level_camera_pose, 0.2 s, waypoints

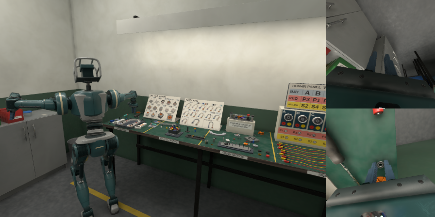R -373 589 2204, -1 100 2, -90 -2 43, 21. L -1365 482 1528, -26 96 -5, 31 3 -95, 22. Base. Camera 611, 0 23 97, 100 -2 0
R407647801499600502410498543021 L159621632474596495531503405022 B500500500

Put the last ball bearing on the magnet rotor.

R407638801499600502410498543010
